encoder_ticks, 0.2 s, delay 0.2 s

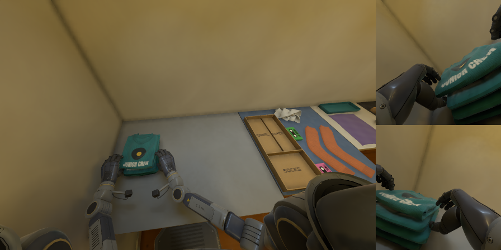R joints -8 -2 -43 72 -116 -31 142, 443 115 80, 61 50 -62, 72 -1 70, 46, tips 16 16 125, 21 77 126, 4 77 125, -12 77 121, -27 80 109. L joints 16 -19 15 90 108 -31 -112, 447 314 80, 69 3 -72, -72 1 -69, 48, tips 16 -15 124, 21 -77 125, 4 -78 126, -13 -78 122, -27 -80 109. Torso joints 683. Base. Camera 109 -10 741, 65 -9 -76, -14 -99 0
1956,2028,1560,2870,730,1694,3659,46,16,16,125,21,77,126,4,77,125,-12,77,121,-27,80,109,2229,1835,2215,3073,3274,1698,774,48,16,-15,124,21,-77,125,4,-78,126,-13,-78,122,-27,-80,109,683,0,0,2048

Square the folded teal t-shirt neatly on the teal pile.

1952,2036,1553,2863,743,1684,3655,45,17,18,124,21,77,126,4,77,125,-12,78,121,-27,80,109,2231,1832,2209,3076,3278,1702,771,48,16,-14,124,21,-78,125,4,-78,126,-13,-78,122,-28,-80,109,683,0,0,2048
